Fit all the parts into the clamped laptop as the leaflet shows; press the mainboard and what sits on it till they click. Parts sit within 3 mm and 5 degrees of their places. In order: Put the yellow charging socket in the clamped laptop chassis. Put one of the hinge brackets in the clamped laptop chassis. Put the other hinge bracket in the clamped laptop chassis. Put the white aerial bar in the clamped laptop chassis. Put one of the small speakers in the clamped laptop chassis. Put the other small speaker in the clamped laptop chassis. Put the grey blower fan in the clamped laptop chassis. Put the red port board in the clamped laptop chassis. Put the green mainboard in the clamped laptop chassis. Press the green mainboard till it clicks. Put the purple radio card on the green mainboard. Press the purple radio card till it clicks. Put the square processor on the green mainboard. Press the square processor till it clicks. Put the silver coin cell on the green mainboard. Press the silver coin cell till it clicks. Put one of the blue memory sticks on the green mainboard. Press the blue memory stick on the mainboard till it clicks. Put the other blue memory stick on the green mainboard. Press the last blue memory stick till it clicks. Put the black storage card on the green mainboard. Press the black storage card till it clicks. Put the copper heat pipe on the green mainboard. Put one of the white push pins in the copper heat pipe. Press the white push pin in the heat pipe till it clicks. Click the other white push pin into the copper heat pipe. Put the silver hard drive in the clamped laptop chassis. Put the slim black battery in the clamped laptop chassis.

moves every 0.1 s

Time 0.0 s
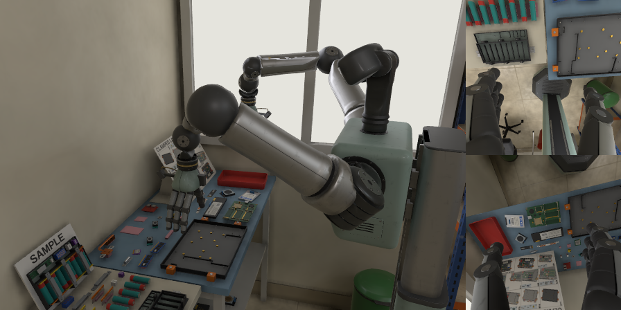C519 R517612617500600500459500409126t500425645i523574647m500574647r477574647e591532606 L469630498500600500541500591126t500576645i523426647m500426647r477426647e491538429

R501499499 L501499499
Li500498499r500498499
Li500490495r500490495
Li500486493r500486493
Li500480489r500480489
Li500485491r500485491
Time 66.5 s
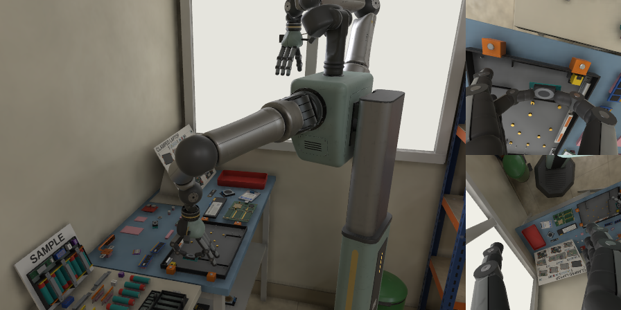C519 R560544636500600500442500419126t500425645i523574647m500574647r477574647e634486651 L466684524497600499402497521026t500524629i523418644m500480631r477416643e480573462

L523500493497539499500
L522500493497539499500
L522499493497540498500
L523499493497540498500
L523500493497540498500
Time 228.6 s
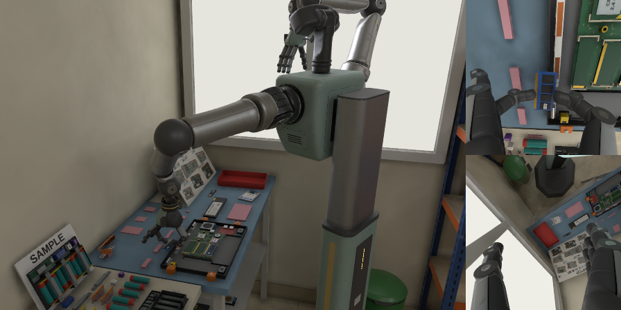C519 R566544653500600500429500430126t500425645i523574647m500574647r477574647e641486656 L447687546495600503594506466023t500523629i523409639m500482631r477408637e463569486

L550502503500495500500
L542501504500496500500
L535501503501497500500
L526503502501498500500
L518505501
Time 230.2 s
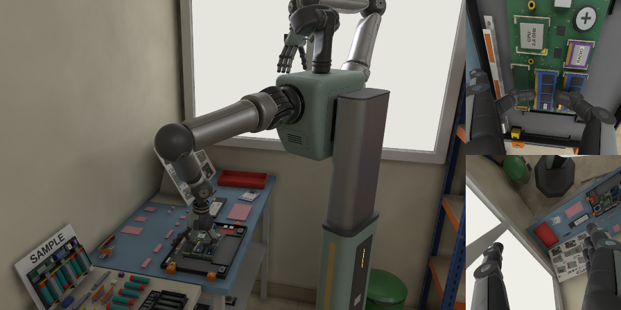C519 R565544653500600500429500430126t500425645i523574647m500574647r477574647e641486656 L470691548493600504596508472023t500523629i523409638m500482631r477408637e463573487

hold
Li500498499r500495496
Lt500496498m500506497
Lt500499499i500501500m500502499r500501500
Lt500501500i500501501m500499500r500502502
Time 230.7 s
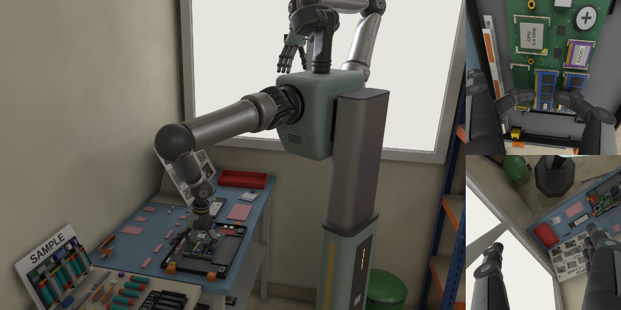C519 R565544653500600500429500430126t500425645i523574647m500574647r477574647e641486656 L470691548493600504596507472023t500523629i523408638m500482631r477402633e463573487

hold
Lt500502500m500498500
hold
Lt500504500m500496500
Lt500506500i500498499m500492500r500498498
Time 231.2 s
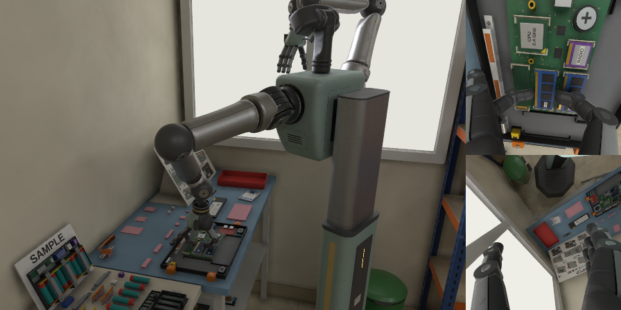C519 R565544653500600500429500430126t500425645i523574647m500574647r477574647e641486656 L470691548493600504596508472029t500526629i523408638m500479631r477404635e463573487

Lt500505500i500492493r500496496
Lt500503501i500493495r500495496
Li500492493r500495496
hold
Lt500499500
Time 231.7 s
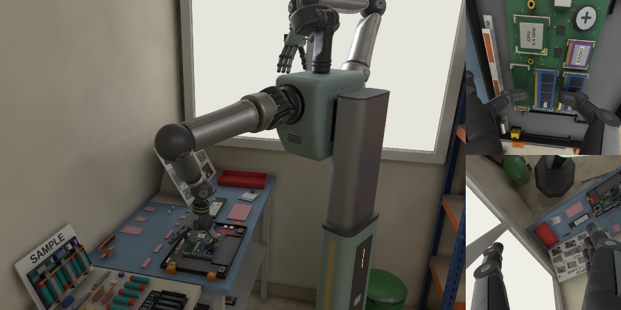C519 R565544653500600500429500430126t500425645i523574647m500574647r477574647e641486656 L470691548493600503596507472039t500530629i523398630m500473631r477398630e463573487

L501497500t500499500
L501495500
L501491499
L502490499
L502493500
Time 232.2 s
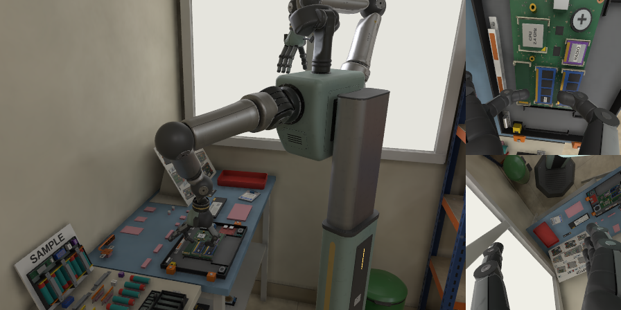C519 R565544653500600500429500430126t500425645i523574647m500574647r477574647e641486656 L470688548493600504596507473039t500529629i523398629m500472631r477398630e463571486

hold
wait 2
Lt500496500m500504500
L501500499499500499500t500493500m500507500
Lt500490500m500510500
L501500499499500499500t500490500m500511500
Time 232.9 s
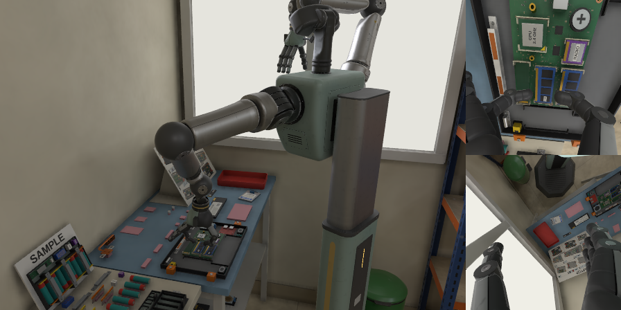C519 R565544653500600500429500430126t500425645i523574647m500574647r477574647e641486656 L470688548495600503596506472027t500524629i523398629m500479631r477398630e463571486

L501501499499500499500t500492500m500505500
L501501498t500493500m500505500
L501500498499500499500t500504499m500503499
L501500498499500498500t500502498i500503503m500507497r500503503
Lt500500499i500499500m500503500r500499499
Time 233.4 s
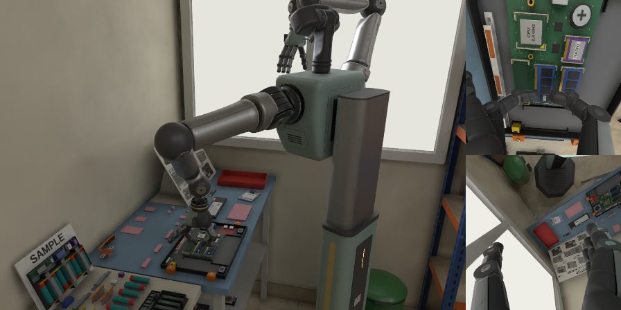C519 R565544653500600500429500430126t500425645i523574647m500574647r477574647e641486656 L470689547497600501596503472013t500519629i523398630m500487630r477398630e463572486

L502501499500500499500t500495500r500499499
L502503499
L501504499t500498499i500501500m500503499r500499499
L501505500t500499500i500499499m500499500r500498498
L501505500t500498500i500497497m500499500r500497497
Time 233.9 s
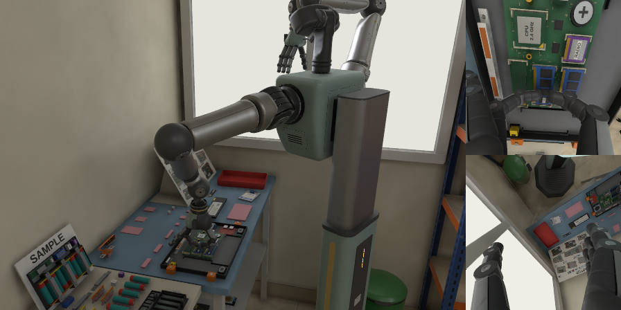C519 R565544653500600500429500430126t500425645i523574647m500574647r477574647e641486656 L470690547498600501596502472007t500515629i523400632m500490630r477400631e462573487

L501503499i500497498
Li500496497
L500501498i500498498
L500500498t500500501
L500500497
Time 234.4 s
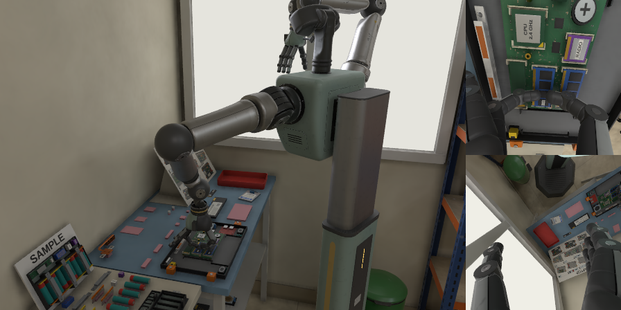C519 R566544653500600500429499430126t500425645i523574647m500574647r477574647e641486656 L470691546498600501596502472006t500513628i523399630m500489630r477400631e463573487

Li500498498m500500501
L500499498
L501496498
L501493499t500501501
L501492500
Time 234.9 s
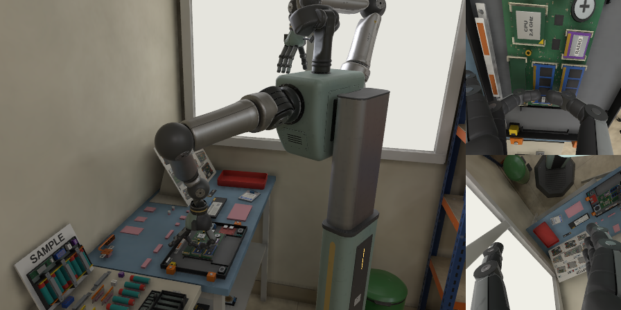C519 R565544653500600500429500430126t500425645i523574647m500574647r477574647e641486656 L470690546498600501596502472006t500513629i523399631m500489631r477400631e463572486

hold
hold
hold
L503499508499500499500
L505500514
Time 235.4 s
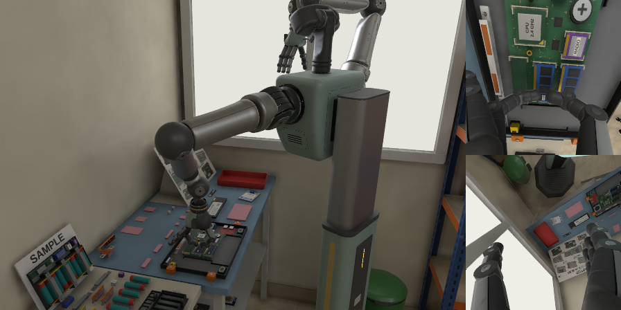C519 R565544653500600500429500430126t500425645i523574647m500574647r477574647e641486656 L470689547499600501596501472007t500513629i523399631m500488631r477400631e463572487

L504502511499500499500
L503504504
L502504500
L502505499
L501511499
